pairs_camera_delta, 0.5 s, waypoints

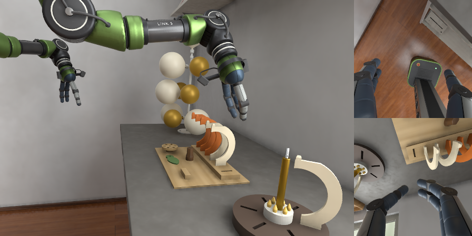R 168 -14 633, 30 90 31, -11 -29 95, 18, tips 0 -18 145, 12 17 147, -12 17 147. L -477 -78 1068, 4 97 25, 73 15 -67, 126, tips 0 75 145, 12 -74 147, -12 -74 147. Camera 1098, 5 -98 -19

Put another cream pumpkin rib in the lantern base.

R: position x=-29 y=+10 z=+67 rotation rx=+2.5 ry=-9.4 rz=-0.8 grip=-1 thumb thumb_x=+0 thumb_y=+0 thumb_z=+0 index index_x=+0 index_y=+0 index_z=+0 middle middle_x=+0 middle_y=+0 middle_z=+0 | L: position x=+0 y=+0 z=+0 rotation rx=-0.1 ry=+0.1 rz=+0.0
